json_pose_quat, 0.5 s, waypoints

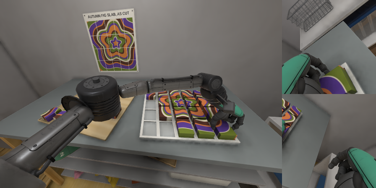R 450 -380 225, 0 1 -100, 100 0 0, 40, tips 15 9 124, 15 84 125, 6 44 74, -9 40 66, -21 39 60. L 541 -178 39, 0 0 -100, -21 98 0, 38, tips 15 -11 124, 15 -83 125, 7 -45 63, -10 -43 56, -22 -41 51. Base. Head 18 21. Camera 179 28 392, 80 29 -53, 30 -95 -6
{"right": {"position": [0.450, -0.380, 0.225], "rotation": [0.002, -0.708, -0.706, -0.003], "gripper": 0.040, "thumb": [0.015, 0.009, 0.124], "index": [0.015, 0.084, 0.125], "middle": [0.006, 0.044, 0.074], "ring": [-0.009, 0.040, 0.066], "little": [-0.021, 0.039, 0.060]}, "left": {"position": [0.541, -0.178, 0.039], "rotation": [0.001, 0.103, -0.995, -0.002], "gripper": 0.038, "thumb": [0.015, -0.011, 0.124], "index": [0.015, -0.083, 0.125], "middle": [0.007, -0.045, 0.063], "ring": [-0.010, -0.043, 0.056], "little": [-0.022, -0.041, 0.051]}, "base": [0.000, 0.000, 0.000], "head": [0.314, 0.367]}

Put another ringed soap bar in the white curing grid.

{"right": {"rotation": [0.000, -0.709, -0.706, -0.001], "middle": [0.006, 0.043, 0.074], "ring": [-0.009, 0.040, 0.064]}, "left": {"position": [0.539, -0.167, 0.072], "rotation": [0.001, 0.099, -0.995, -0.001], "gripper": 0.040, "thumb": [0.015, -0.010, 0.124], "middle": [0.007, -0.044, 0.068], "ring": [-0.010, -0.042, 0.058], "little": [-0.021, -0.041, 0.051]}, "base": [0.001, 0.000, 0.000]}
